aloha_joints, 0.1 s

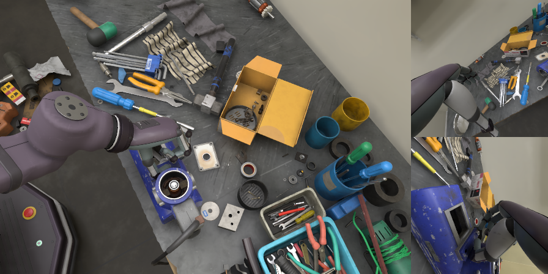R joints -24 26 -14 109 -94 32 56, 703 -206 103, 20 -54 -82, 96 29 4, 10, tips 15 22 121, 16 61 123, 6 35 78, -9 32 69, -23 32 61. L joints -20 11 6 81 -36 63 29, 611 174 333, 0 0 -100, -100 0 0, 114, tips 15 24 137, 21 -109 141, 4 -109 140, -13 -110 136, -28 -111 118. Torso joints 278. Camera 622 -392 690, 26 33 -91, 87 -49 7
[-0.358, 0.195, 0.104, 1.421, -0.632, 1.104, 0.505, 1.00, 0.015, 0.024, 0.137, 0.021, -0.109, 0.141, 0.004, -0.109, 0.140, -0.013, -0.110, 0.136, -0.028, -0.111, 0.118, -0.416, 0.456, -0.247, 1.899, -1.639, 0.563, 0.972, 0.09, 0.015, 0.022, 0.121, 0.016, 0.061, 0.123, 0.006, 0.035, 0.078, -0.009, 0.032, 0.069, -0.023, 0.032, 0.061, 0.278]

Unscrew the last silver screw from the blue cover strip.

[-0.357, 0.196, 0.104, 1.420, -0.632, 1.104, 0.504, 1.00, 0.015, 0.024, 0.137, 0.021, -0.109, 0.141, 0.004, -0.109, 0.140, -0.013, -0.110, 0.136, -0.028, -0.111, 0.118, -0.481, 0.599, -0.236, 1.724, -1.391, 0.895, 1.057, 0.12, 0.017, 0.019, 0.122, 0.016, 0.060, 0.123, 0.006, 0.035, 0.079, -0.009, 0.032, 0.070, -0.022, 0.032, 0.062, 0.278]
